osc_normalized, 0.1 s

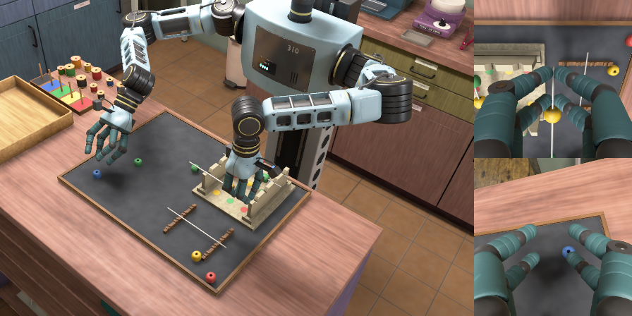R 616 -217 96, 74 6 -67, -8 -98 -18, 32, tips 19 -24 131, 19 24 131, -19 24 131, -19 -24 131. L 516 172 143, 0 5 -100, 100 0 0, 0, tips 19 8 131, 19 -8 131, -19 -8 130, -19 8 131. Base. Camera 1174 576 949, -62 -41 -67, -61 79 8

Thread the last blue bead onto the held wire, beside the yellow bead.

[0.014, -0.021, -0.039, -0.054, -0.028, 0.025, 0.43, 0.000, 0.000, 0.000, 0.000, 0.000, 0.000, 0.000, 0.000, 0.000, 0.000, 0.000, 0.000, 0.000, 0.000, 0.000, 0.000, 0.000, 0.000, 1.00, 0.000, 0.000, 0.000, 0.000, 0.000, 0.000, 0.000, 0.000, 0.000, 0.000, 0.000, 0.000, 0.000, 0.000, 0.000]
